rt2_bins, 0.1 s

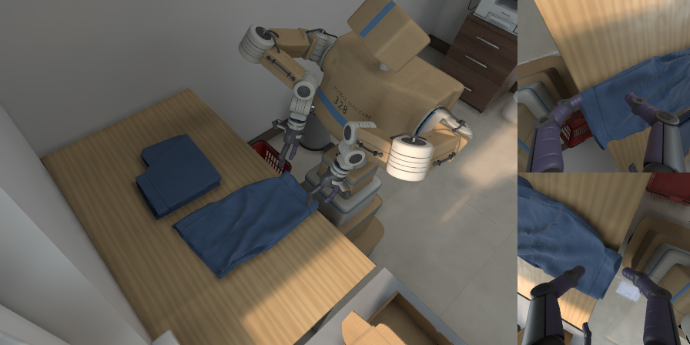R 307 -92 115, 27 13 -95, -92 -27 -30, 56, tips 0 -37 146, 0 36 147. L 337 104 111, 32 -5 -95, 91 -27 32, 64, tips 0 40 146, 0 -40 147. Base. Camera 951 457 1157, -41 -44 -80, -77 63 4

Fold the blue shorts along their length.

0 124 131 119 131 128 117 137 128 128 128 128 129 128 120 123 119 121 129 137 145 128 128 128 128 128 128 128 128 128
